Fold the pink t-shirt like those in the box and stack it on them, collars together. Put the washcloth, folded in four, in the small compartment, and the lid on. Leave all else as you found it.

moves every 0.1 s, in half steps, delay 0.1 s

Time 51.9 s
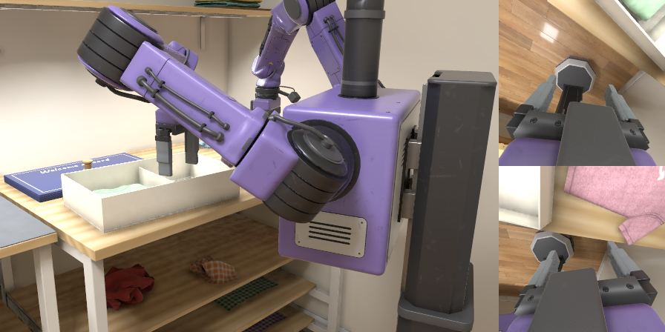C516 R513582590500600500540500592094e531486519 L464575497500600500540500592094e458509414

hold
R495500497 L494500499
R484500490500500500496 L487502497500496500496
R469502481500498500500 L473502496500494500500
R454502473500498500496 L462504492500490500496
R440504464 L448506491500486500500
R429504454500498500497e492504478 L437508489500484500497
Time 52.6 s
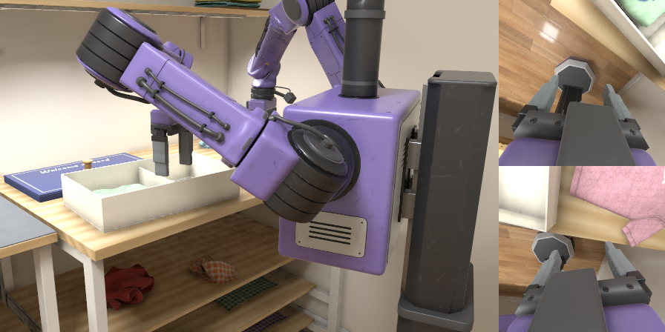C516 R510582588500600500540500592086e530486517 L461575497500600500538500592086e458510413

R424504448500496500500e498500481 L431508489500482500500
R420502444500496500495e506496488 L429508489500482500495
R424504441500496500500e512494496 L430508487500480500500
R424504438498496501496e514492501 L432508486500480500496
R425504437498496501500e514492507 L432506486500480500500
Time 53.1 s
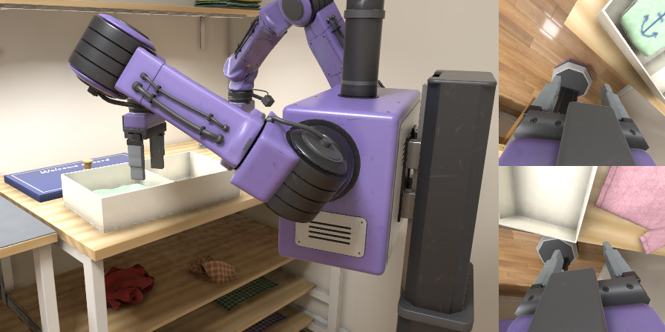C516 R493583576501600500538499593078e530487513 L446577494501600500525500597078e456512411

R426502434498496501496e508496506 L433506488500480503496
R426502434498496501500e503498503 L435506486500480503500
R429502432498494501496e501500507 L437508487500478503496
R429504432e497500513 L439506485500478500500
R430504430500494500497e494504512 L442506486500478500497
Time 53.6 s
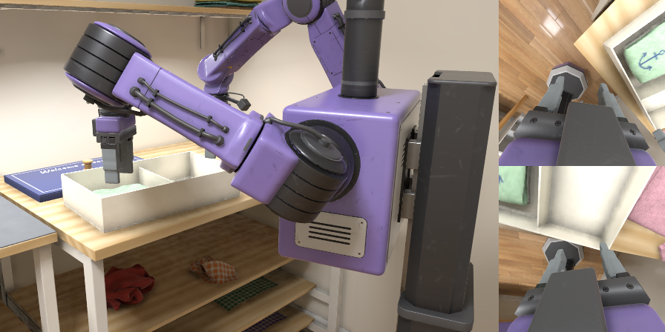C516 R479584564500600500535500594066e531486514 L433578491500600500512500599066e454515411

R433504431e489506509 L445506486500480500500
R435502427500494500497e488508504 L446506485500482500497
R442502423498494501500e487508503 L449506482500482500500
R449502418498492501497e491506505 L450504484500484500497
R456502415e495504507 L453504484501484502500
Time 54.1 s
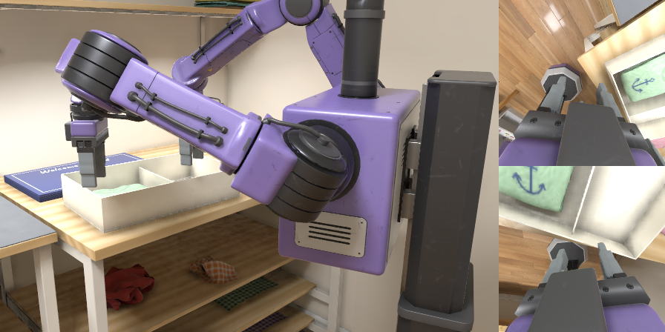C516 R463585546501600500531500595060e529487515 L420580487501600500495500600060e453517411

R462502409501494502500e495502504 L455504485501486502500
R473502406500494500500e496502498 L457504486500486503500
R478502404500494500495e499502498 L460504486498486501495
R486502403498494501500e500502503 L463504486500486500500
R490502402498494501500e498502501 L466504489500486500500
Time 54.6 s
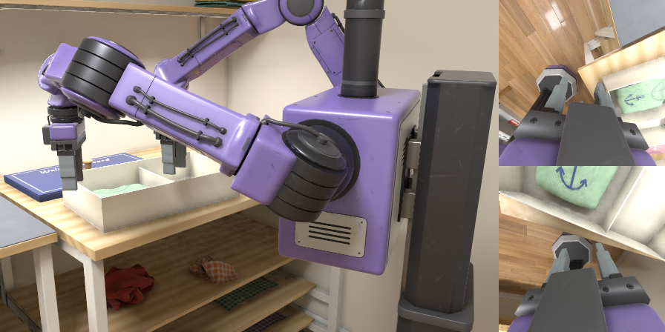C516 R456585529500600501527499596052e527488515 L411581484500600500485500599052e452519412

R493500403498494501500e497500497 L468502490500488500500
R497502402500494500495e495502497 L470502488500488500495
R501502403500494500500e493504501 L471502487500488500500
R504502401500494500500e493506501 L474502487500488500500
R505500408e493506495 L478502489500488500500
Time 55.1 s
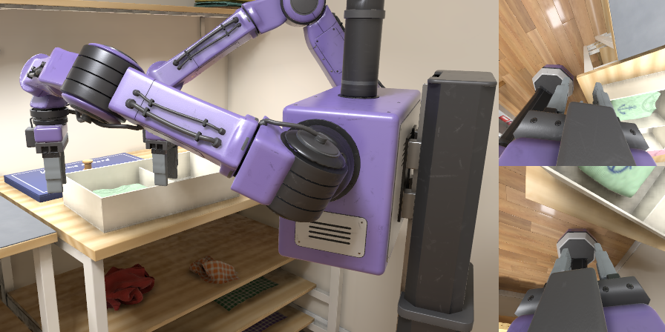C516 R455586506500600501522499597047e527489515 L403581481500600500474500597047e452521413

R507500417498496501500e492506494 L482502491500490500500
R507500435497496500500e492506496 L485502491501492502500
R505500449497496500497e493504501 L489500493500494503497
R505500468e494504502 L492500496498496501497
Re496502501
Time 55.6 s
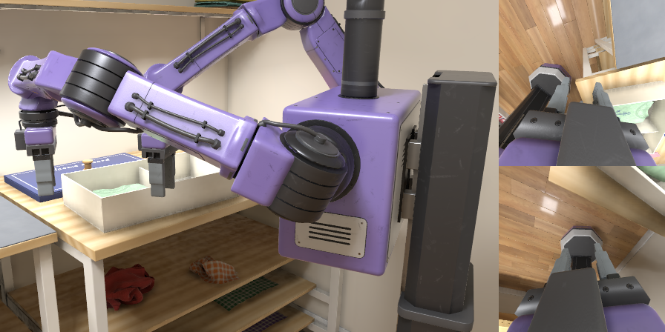C516 R456586489500600500519500598045e525490514 L399582479500600500468500595045e451523414

R502500493500500500500 L500500500
R500500500
hold
hold
hold
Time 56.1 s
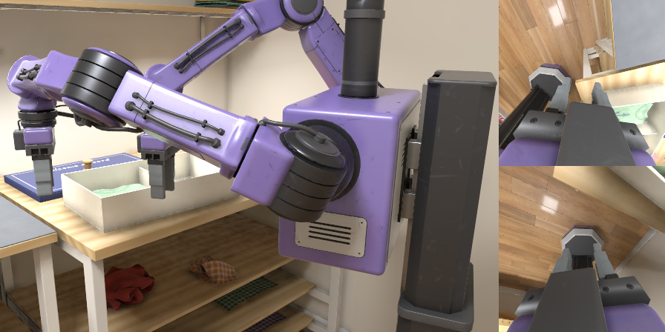C516 R456586487500600500519500598044e525490514 L399582479500600500467500594044e451523414

hold
B500500496
B500500490
B500500481
B500500474
L501500504 B500500467
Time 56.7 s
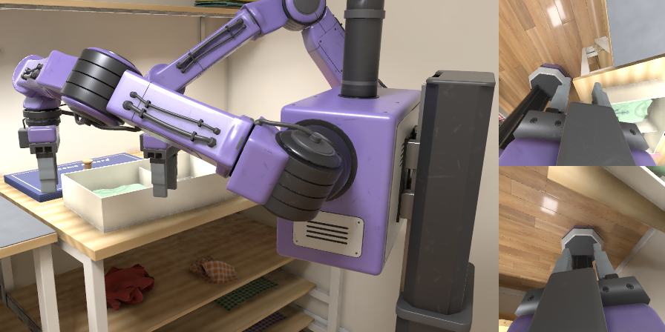C516 R458586491500600500522500598044e526490514 L400582484500600500470500595044e450523417

R501500502 B500500460
R501500502 B500500454
B500500448
B500500442
R501498502 L503498503 B500500436
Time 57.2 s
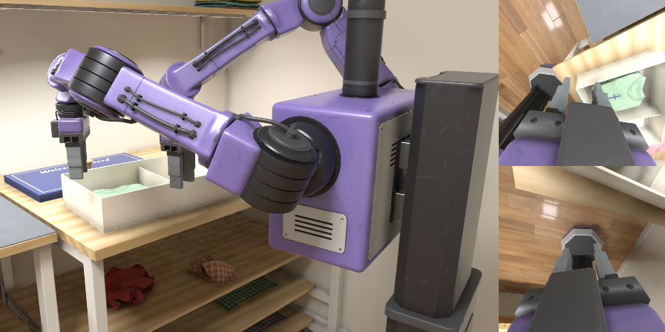C516 R465586506500600500537500593044e536490519 L407582510500600500485500599044e447523433

B500500431
B500500427
R503500500 B500500423
B500500419
B500500416
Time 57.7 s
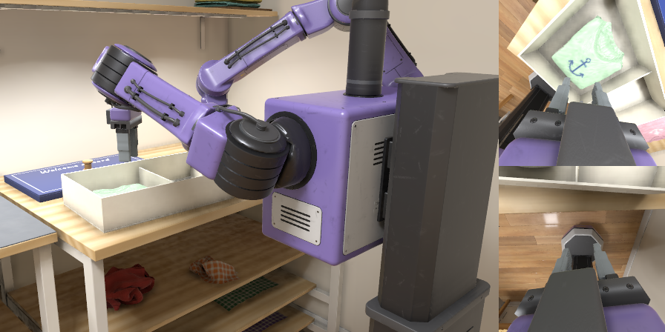C516 R483586528500600500560500580044e554490522 L428582547500600500511500599044e446523462

B500500414
B500500412
B500500411
B500500411
B500500411
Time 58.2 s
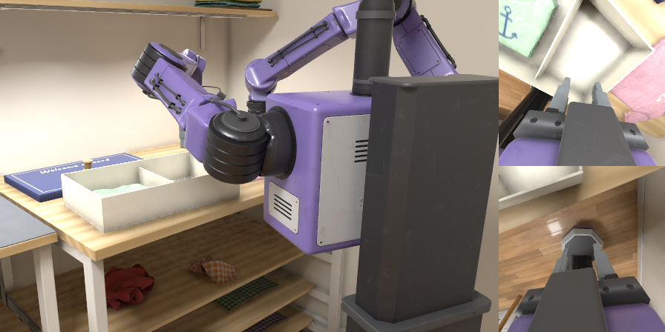C516 R508586546500600500580500561044e576490520 L460582579500600499538501592044e455523496

B500500411
B500500412
B500500414
B500500417
L500500500 B500500421
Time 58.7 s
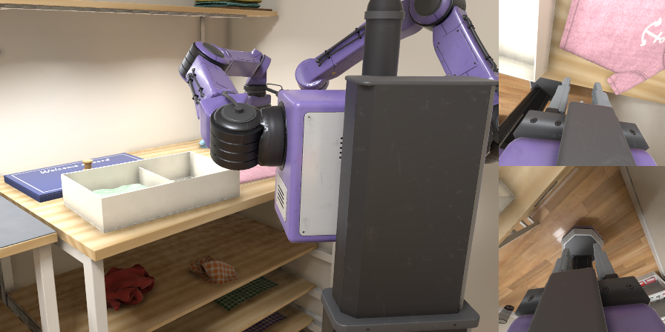C516 R544586558500600500595500530044e597490511 L509582605500600500567501574044e475523526

B500500425
B500500428
B500500433
B500500438
L499500498 B500500445
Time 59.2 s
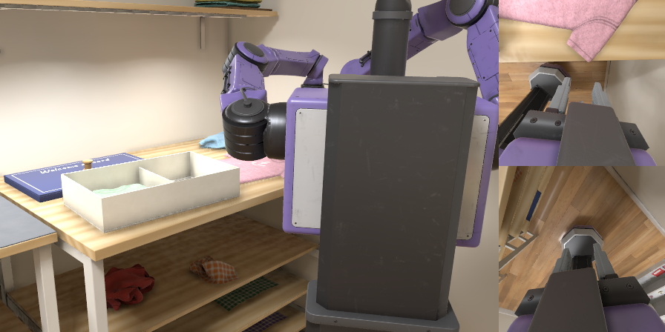C516 R569586559500600500600500507044e612490499 L547582613499600500583501556044e498523545

B500500450
R498500501 B500500457
L497498500 B500500463
B500500470
B500500477
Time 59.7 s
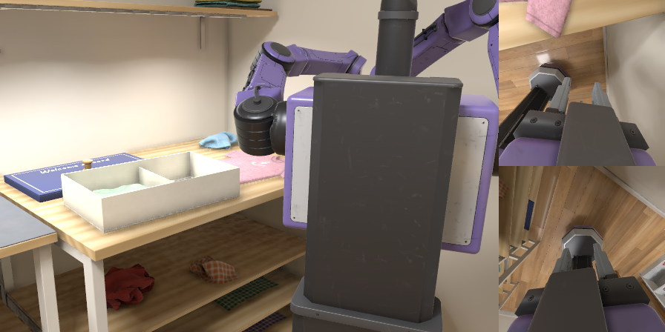C516 R589586555500600500599500488044e620490489 L577582612499600500592501540044e515523554

R497500500 L497500500 B500500485
B500500492
B503500500
B511500510
B523500521
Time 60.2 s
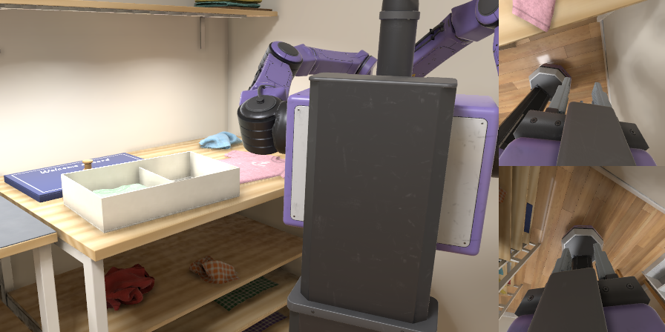C516 R593586554500600500599500484044e621490486 L583582611499600500593501536044e520523557

R499502506 L498504507 B534501532
B545502541
B554502548
L497502503 B561503552
B565503557
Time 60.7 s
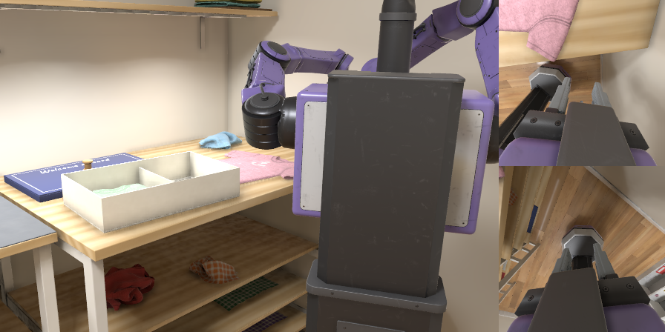C516 R586586575500600500600500496044e623490511 L570582630499600500588500547044e513523569

R498500501 B569504561
L497500500 B571504561
B570504562
B566504558
L499498498502498499500 B562503554
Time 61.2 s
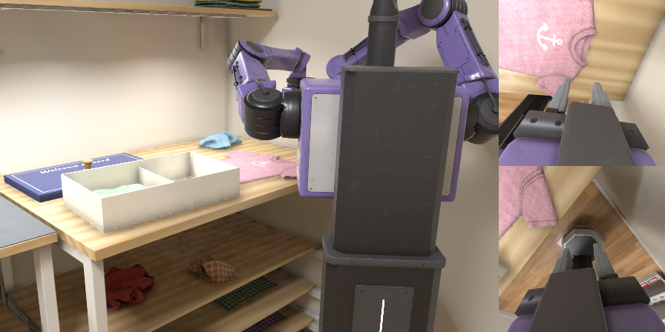C516 R566586616500600500598500520044e618490557 L537582666500600500575501566044e498523590

B555503547
B547502540
B537502532
R502498496 L502496496 B526501521
L505496496 B514501512
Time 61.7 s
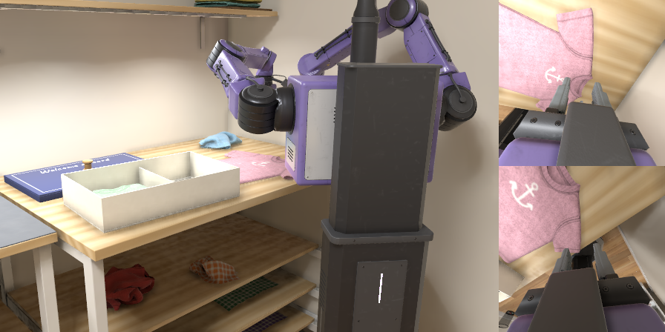C516 R548586639500600500594500534044e607490591 L512582684500600500563500578044e483523604

R506498495 L506496495500502500500
hold
hold
hold
hold
